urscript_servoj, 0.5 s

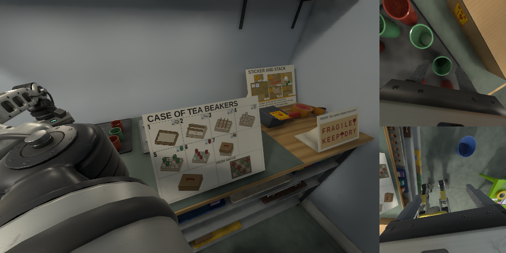R joints 139 46 -108 108 -53 98 -120, 358 -185 348, 0 0 -100, 0 -100 0, 110. L joints 95 131 -99 59 -83 93 -141, -43 698 90, 7 -19 -98, -93 -36 0, 66. Torso joints 391. Base. Head 52 36. Camera 94 69 478, 49 63 -59, 79 -61 0
servoj([2.4231, 0.7970, -1.8806, 1.8857, -0.9244, 1.7051, -2.1024]) # right
rq_move(0) # right
servoj([1.6632, 2.2857, -1.7230, 1.0301, -1.4509, 1.6316, -2.4532]) # left
rq_move(103) # left
set_torso([0.391])
set_base([0.000, 0.000, 0.0000])
set_head([0.9090, 0.6356])

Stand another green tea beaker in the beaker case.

servoj([1.7060, 2.2804, -1.7923, 1.0138, -1.4544, 1.5870, -2.4639]) # left
